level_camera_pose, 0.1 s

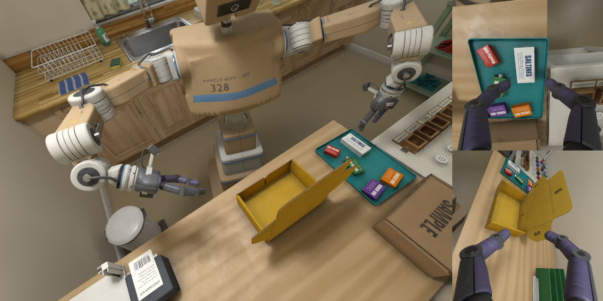R -130 465 237, 86 50 6, 41 -63 -66, 56, tips 0 -37 146, 0 36 147. L 480 617 544, 0 100 1, 86 0 51, 56, tips 0 37 146, 0 -35 146. Base. Camera 1609, -9 80 60, 99 12 0
R467616309586550506541437434056t500500500i500500500 L620654386500600501586500551056t500500500i500500500 B500500500

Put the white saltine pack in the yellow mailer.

Rt500499500 L619660385505600493586500551069t500507500i500492500
